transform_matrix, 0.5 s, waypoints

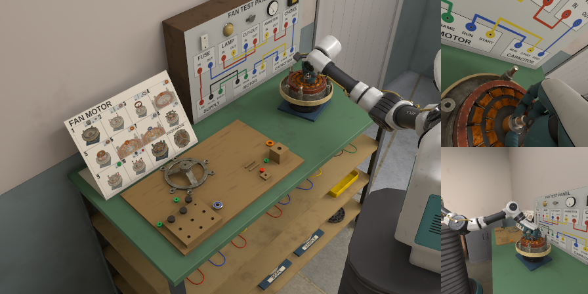R 506 -666 122, 1 -1 -100, 62 -78 1, 11, tips 17 28 107, 17 64 109, 6 45 63, -10 43 56, -22 42 51. Base. Camera 122 766 1098, 36 -65 -67, -89 -45 -4
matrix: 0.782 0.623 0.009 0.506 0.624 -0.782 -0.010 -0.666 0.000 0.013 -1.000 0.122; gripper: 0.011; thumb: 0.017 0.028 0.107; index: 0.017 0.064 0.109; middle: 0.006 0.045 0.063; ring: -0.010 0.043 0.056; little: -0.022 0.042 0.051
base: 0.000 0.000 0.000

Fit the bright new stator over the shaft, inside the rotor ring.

matrix: 0.780 0.626 -0.003 0.502 0.626 -0.780 -0.010 -0.662 -0.009 0.006 -1.000 0.098; gripper: 0.000; thumb: 0.020 0.051 0.095; index: 0.022 0.041 0.094; little: -0.021 0.042 0.051
base: 0.000 -0.001 0.000
